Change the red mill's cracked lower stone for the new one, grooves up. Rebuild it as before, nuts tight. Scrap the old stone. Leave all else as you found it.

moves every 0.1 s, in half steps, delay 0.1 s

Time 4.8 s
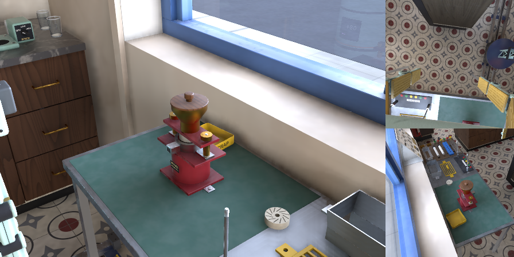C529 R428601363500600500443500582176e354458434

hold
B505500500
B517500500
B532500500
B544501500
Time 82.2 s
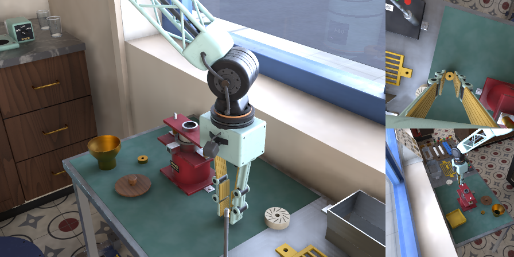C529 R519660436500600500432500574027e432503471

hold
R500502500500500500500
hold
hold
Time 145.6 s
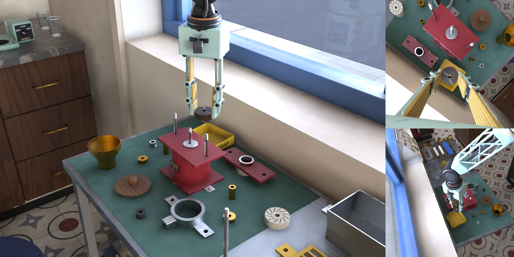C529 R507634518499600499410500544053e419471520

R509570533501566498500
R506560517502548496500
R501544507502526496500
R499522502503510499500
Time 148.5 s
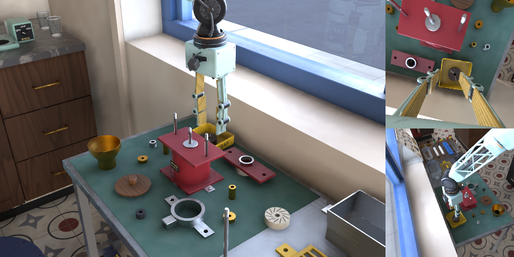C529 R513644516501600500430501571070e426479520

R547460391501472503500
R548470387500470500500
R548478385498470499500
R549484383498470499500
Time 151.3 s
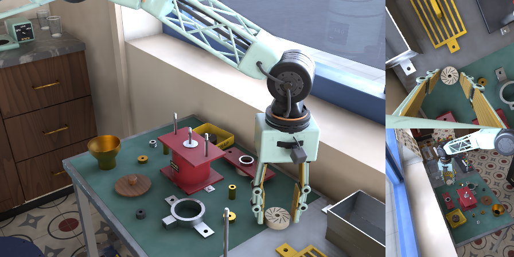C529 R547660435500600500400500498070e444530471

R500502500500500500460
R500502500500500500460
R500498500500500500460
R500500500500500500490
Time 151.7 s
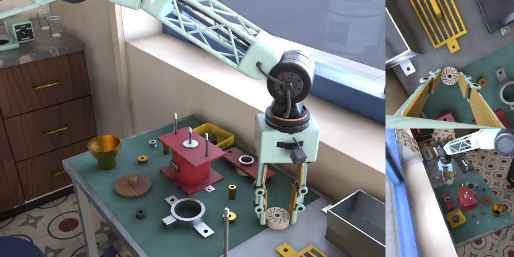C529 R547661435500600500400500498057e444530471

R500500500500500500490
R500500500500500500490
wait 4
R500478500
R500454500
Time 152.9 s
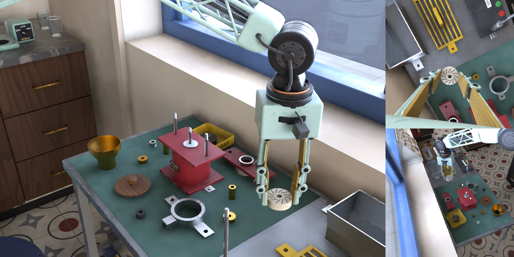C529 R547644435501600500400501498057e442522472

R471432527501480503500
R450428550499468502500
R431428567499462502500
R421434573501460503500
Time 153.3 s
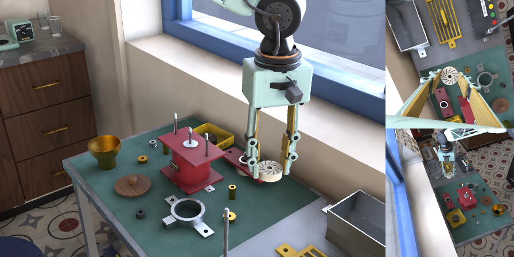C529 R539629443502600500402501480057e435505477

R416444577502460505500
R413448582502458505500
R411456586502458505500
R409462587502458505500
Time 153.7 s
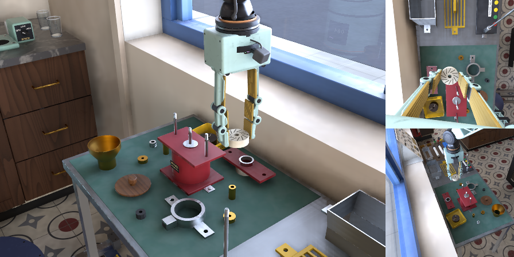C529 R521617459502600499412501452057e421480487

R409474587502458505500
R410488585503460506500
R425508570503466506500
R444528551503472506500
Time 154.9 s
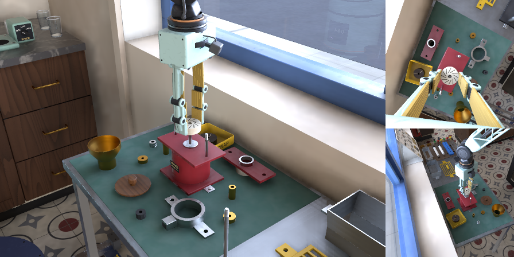C529 R496624483500600500441500420057e409463501

R500520500
R500540500
R503550499
R500542500
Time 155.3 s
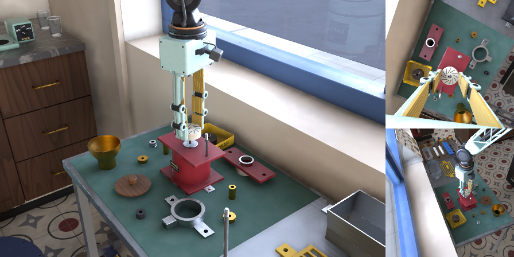C529 R497630483499600500440500420057e411465500

R500528500
R500514500499500497513
hold
R500502500500500500500
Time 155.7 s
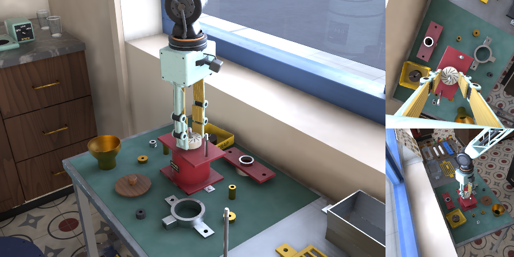C529 R497635483500600500440500420058e414468500

R500502500
hold
hold
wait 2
R500480500
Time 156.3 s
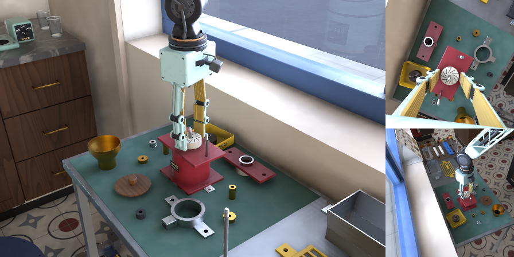C529 R497635483500600500440500420070e414468500

R496462503
R487454516
R475464532
R455484562
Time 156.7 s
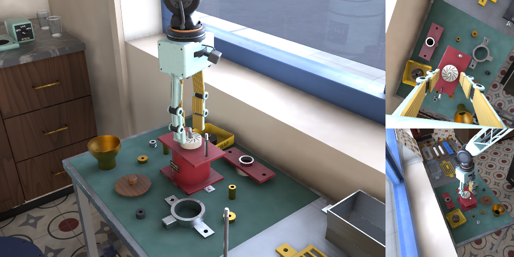C529 R496629484500600500440500420070e410464501

R437504586
R427526599
R428542597
R430558594
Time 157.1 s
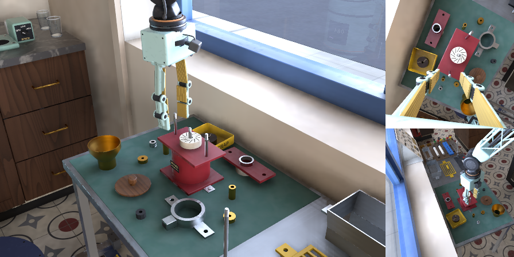C529 R484629500501600499440500420070e404457510

R436570588503500504463
R447580571
R461586554
R476574530
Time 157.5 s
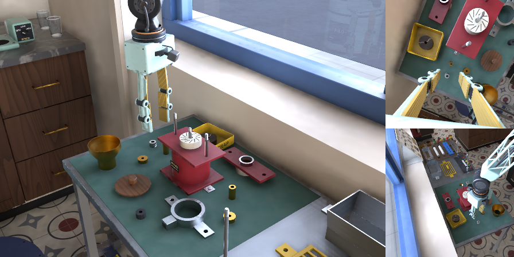C529 R470643518501600499440499420057e406459521

R491552511
R497526501503500499500
R500510500
hold
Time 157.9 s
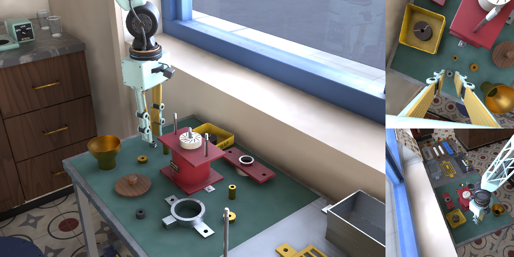C529 R467655522500600500440500420033e413465523

hold
hold
R500512500
R500522500
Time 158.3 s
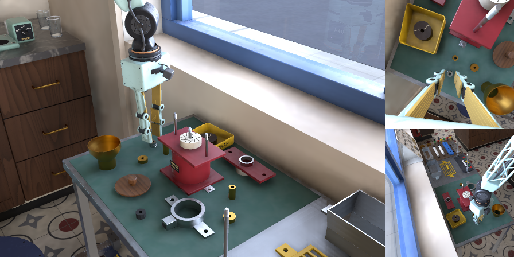C529 R467655522500600500440500420033e413465522

R501526498
R500520500
R500514500
R500510500
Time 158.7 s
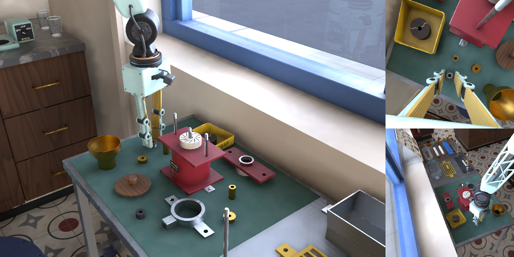C529 R467660522500600500440500420033e416468522

hold
hold
hold
R500500500500500500467
hold
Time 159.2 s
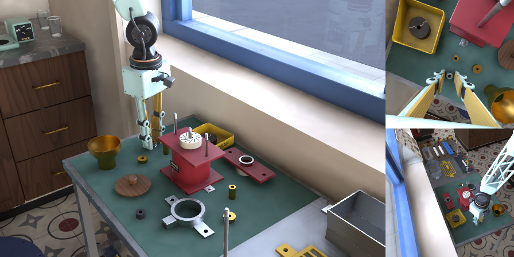C529 R467661522500600500440500420033e417469522

hold
hold
hold
hold
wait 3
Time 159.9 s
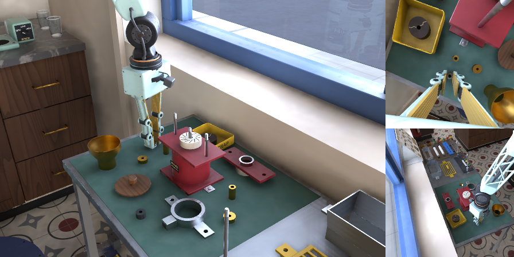C529 R467661522500600500440500420019e417469522

hold
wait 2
R500480500
R501456498
R504420493
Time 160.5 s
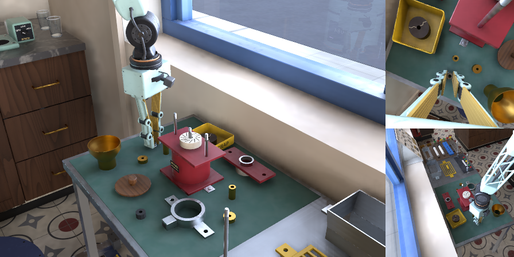C529 R467660522500600500440500420018e416468522

R511398488
R518382476
R527384463
R539392446
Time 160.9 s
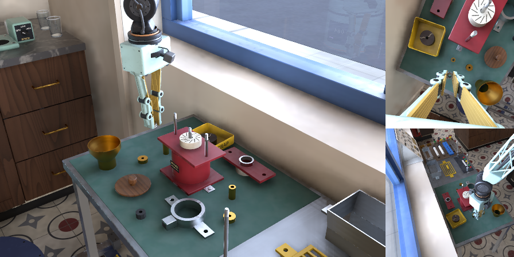C529 R469640519501600500440501420018e404456521

R549404436
R560420421
R567438411
R572462403
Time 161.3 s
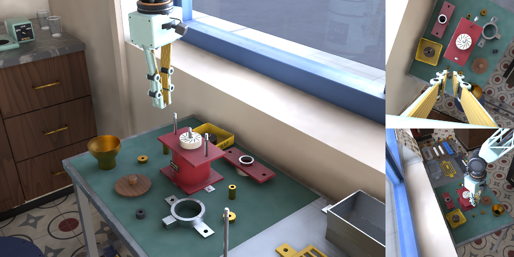C529 R479619506500600501440501420018e396450514

R572484403
R563512416
R546532437
R528544465
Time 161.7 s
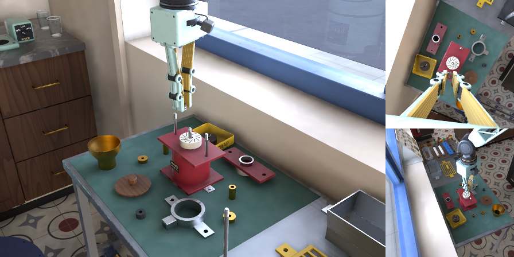C529 R493614487498600502440501420018e402457503

R510544485
R502536496
R500528500
R499516502
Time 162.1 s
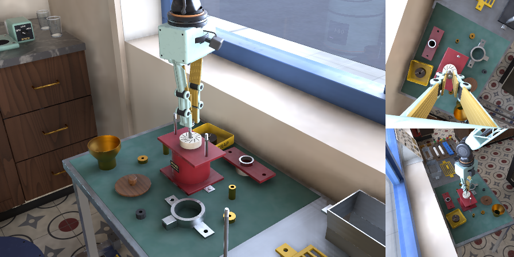C529 R497622483500600500440500420018e408462501

hold
hold
hold
hold
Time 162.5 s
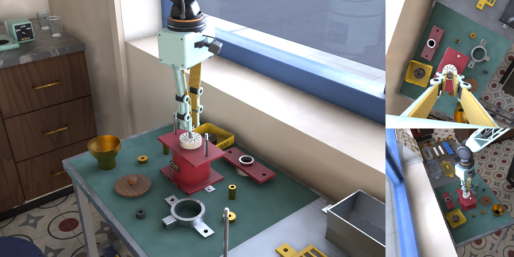C529 R496624483500600500440500420018e408463501

R501512498
R500522500
R500528500
R500524500
R500518500
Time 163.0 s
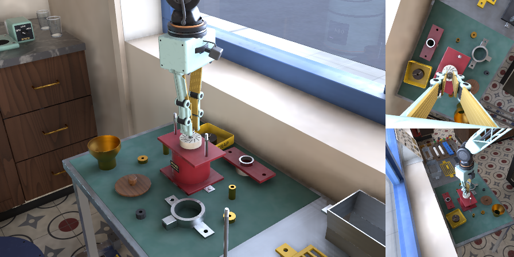C529 R496628483500600500440500420018e410464500

R500512500500500500515
hold
hold
hold
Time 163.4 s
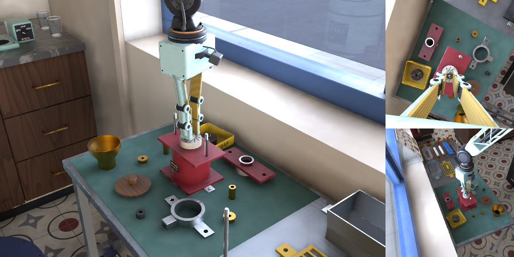C529 R497631483500600500440500420023e412466500

hold
hold
R500482500
R498464499
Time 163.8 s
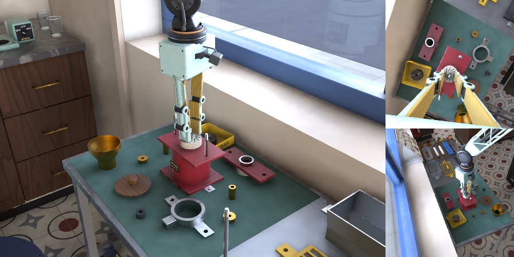C529 R496630483500600500440500420034e412466500

R491450491500502500500
R481454476500504500500
R465472451500506500500
R449496431500506500500
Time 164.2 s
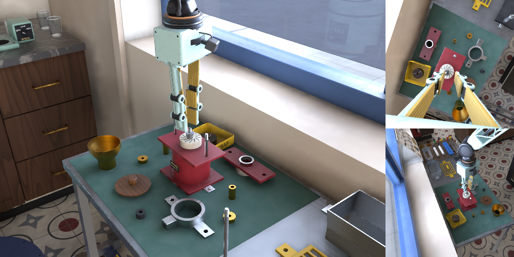C529 R494621479501600500439500421034e406461500

R439524416501508503500
R434538413501508503500
R435554414499508502500
R436564417499508502500
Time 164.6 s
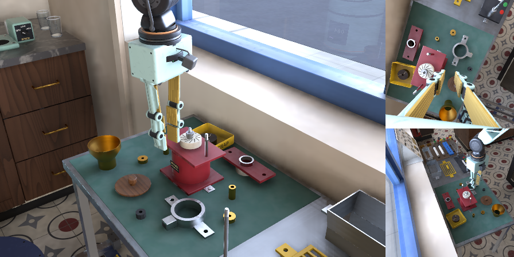C529 R481626462500600501435501424034e401459490

R441574421497508501500
R447582430497508501500
R457586445497508501500
R471582461497506501500
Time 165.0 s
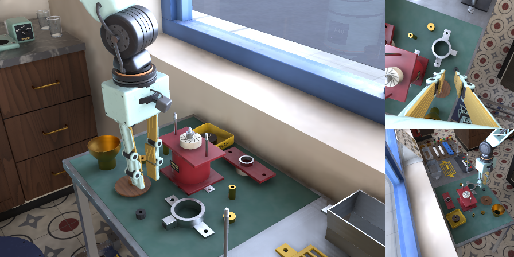C529 R469642446501600501430501429034e402464477

R484566480
R495546493497502501500
R500524500
R499510502
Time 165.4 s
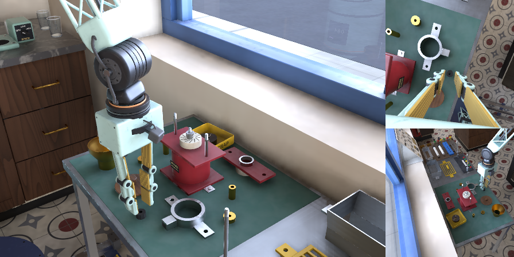C529 R466655442500600501428501430034e407471470

R499502502497500501500
R500500500
hold
hold
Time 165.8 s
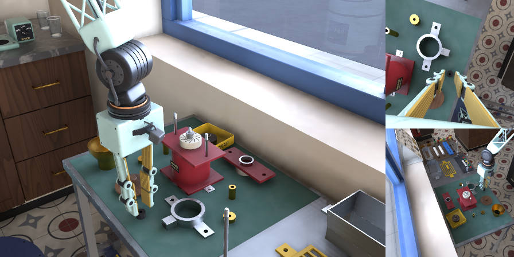C529 R466656442500600500428500430034e408472470

R500510500
R500520500
R500524500
R500520500
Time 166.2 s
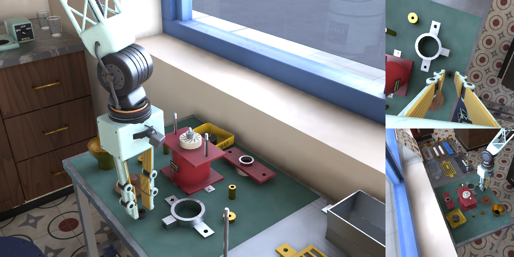C529 R466658442500600500428500430034e409474470

R500514500
R500508500
R500502500
R500500500500500500466
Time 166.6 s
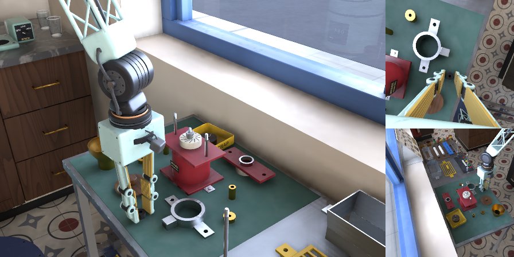C529 R466661442500600500428500430034e411476469

R500502500
hold
hold
hold
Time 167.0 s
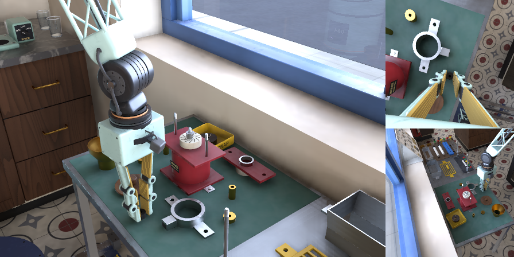C529 R466661442500600500428500430022e411476469

hold
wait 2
R502482501500498500500
R504462505500494500500
R513432521500488500500
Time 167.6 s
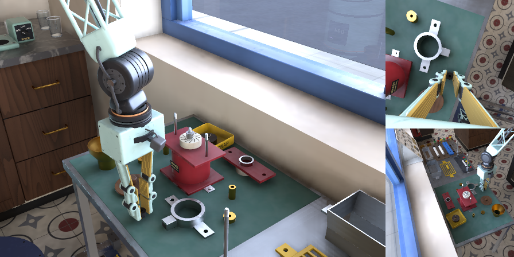C529 R466659442500600500429500430022e410475469

R528416536500484500500
R541408554501480503500
R549414564501478503500
R556420572502476501500
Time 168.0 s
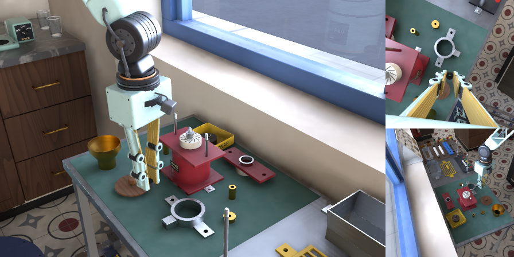C529 R473641451500600499438500421022e405466478

R558424578503476499500
R560430581503478499500
R562438582503478499500
R561448579503478499500
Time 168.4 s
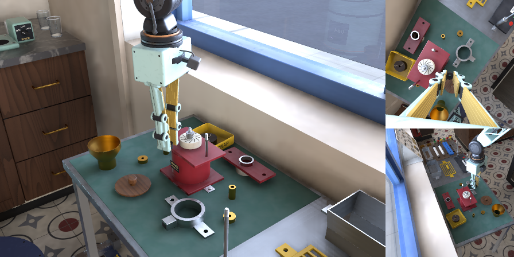C529 R485625467500600499452499412022e403460491

R557460575503482499500
R543478558503486499500
R531498540503490499500
R516516520
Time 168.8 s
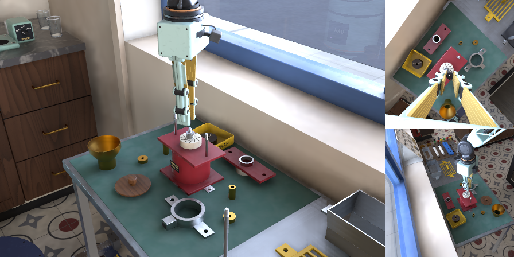C529 R495618481499600499464499407022e405460500

R505528507501498498500
R500528500
R501522498
R500512500
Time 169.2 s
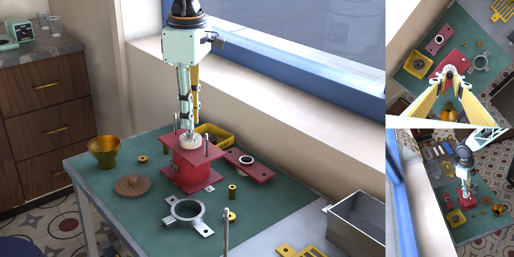C529 R496623483500600500465500406022e408462501

hold
hold
hold
hold
R501506498
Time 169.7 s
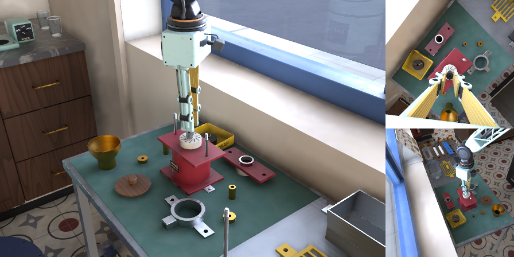C529 R496624483500600500465500406022e409463501

R501510498
R500510500
R499506502500506500500
R500504500500534500500
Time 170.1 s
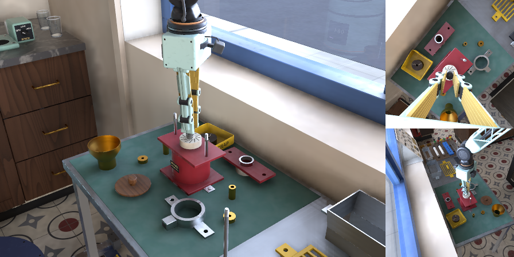C529 R497626483500600500465500406022e409463501

R500504500500564500500
R500504500500578500500
R500502500500582500500
R500502500500582500500
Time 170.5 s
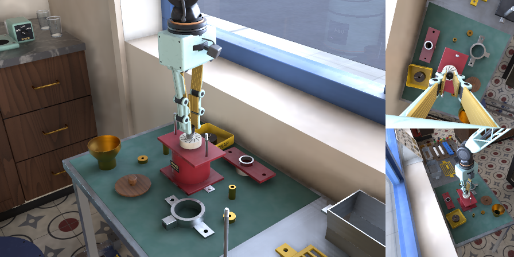C529 R497626483500600500427500431022e409463501

R500502500500582500500
R500502500500582500500
R500502500500582500500
R500502500500580500500
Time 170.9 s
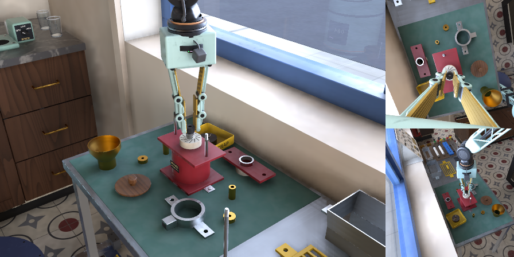C529 R497626483500600500401500486022e409463501

R500502500500580500500
R500502500500582500500
R500502500500582500500
R500502500500580500500
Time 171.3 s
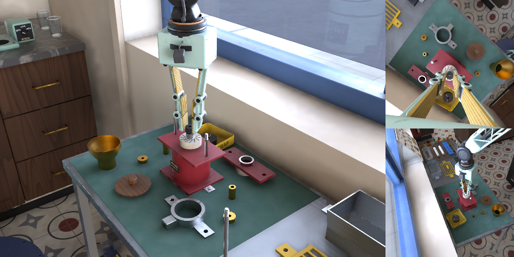C529 R497626483500600500411500545022e409463501

R500502500500580500500
R500502500500582500500
R500502500500582500500
R500500500500580500500
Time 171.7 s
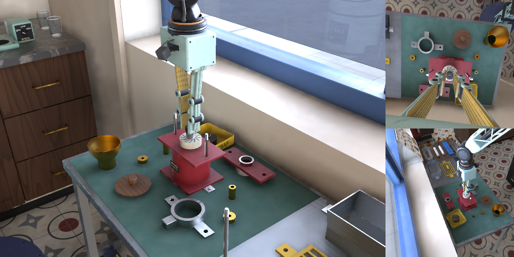C529 R497626483500600500452500588022e409464501

R500500500500580500500
R500500500500582500500
R500500500501582498500
R500500500501580498500
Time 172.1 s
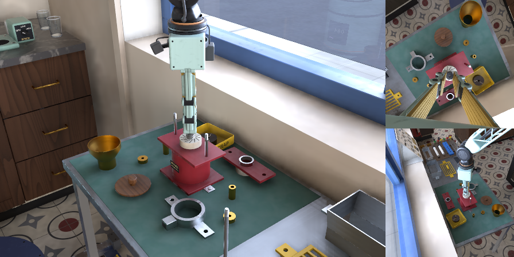C529 R497626483500600500510500599022e410464501

R500500500500580500500
R500500500500580500500
R500500500500580500500
R500500500500580500500
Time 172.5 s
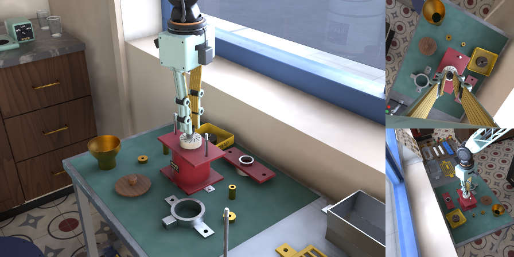C529 R497626483500600500564500577022e409463501

R500500500500582500500
R500500500500582500500
R500500500500580500500
R500500500500580500500
